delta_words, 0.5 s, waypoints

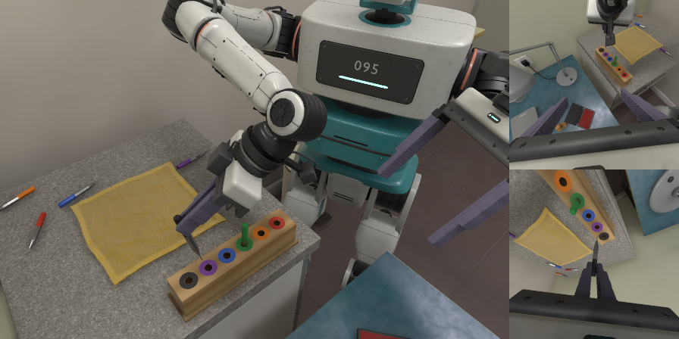R -111 456 371, -63 77 -4, -4 -8 -100, 12. L 230 392 358, -59 79 -15, -24 0 97, 128. Base. Camera 1517, 0 68 74, 100 0 0

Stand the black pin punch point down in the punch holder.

R right 3 down 12 near 31 tipaway 4 ccw 6 tipleft 15 close 12 L right 0 tipaway 0 B500500500
